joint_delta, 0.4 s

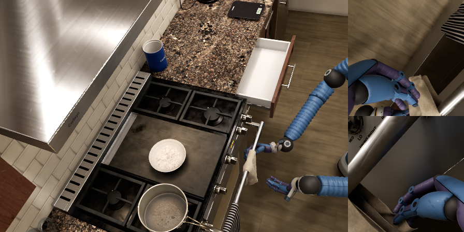R joints 34 19 -47 60 108 41 24, 961 -215 650, 91 42 0, 42 -91 0, 0, tips 14 36 144, 23 49 142, 6 50 142, -10 43 138. L joints 52 11 -37 62 58 -71 147, 970 -4 788, 48 -83 -29, 21 -21 95, 0, tips 15 -40 143, 25 -47 144, 5 -48 144, -10 -46 138. Torso joints 367. Camera 1418 565 2310, -9 -61 -79, -92 36 -17

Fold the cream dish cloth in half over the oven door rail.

R500500500500500500500508t500493501i500505500m500503500r500510500 Lt500505499i500501500m501503498r500500500
